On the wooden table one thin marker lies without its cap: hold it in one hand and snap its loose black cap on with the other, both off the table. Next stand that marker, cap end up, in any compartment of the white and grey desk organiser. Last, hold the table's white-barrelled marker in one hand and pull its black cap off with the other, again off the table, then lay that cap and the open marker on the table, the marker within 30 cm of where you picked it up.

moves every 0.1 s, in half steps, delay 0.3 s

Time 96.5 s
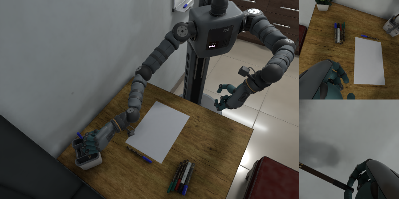C552 R416669334400507499501489401001t518534607i520554608m507545562r490543555l478542550e473669426 L550663381449557564527440575012t518473607i518434608m506457574r490460566l478461559e621639422

hold
R504498507
R507498510
R505500511
R504502509
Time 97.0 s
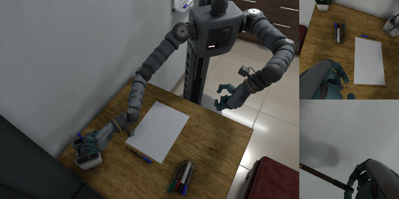C552 R416669334400507499501489401001t518534607i520554608m507545562r490543555l478542550e473669426 L550663381449557564527440575012t518473607i518434608m506457574r490460566l478461559e621639422

R504506507
R504510507
R503514505
R502516503
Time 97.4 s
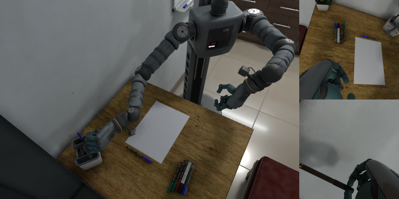C552 R416670335400507499501489401001t518534607i520554608m507545562r490543555l478542550e472670427 L550663381449557564527440575012t518473607i518434608m506457574r490460566l478461559e621639422

R503522505
R504528507
R506532506
R505532504
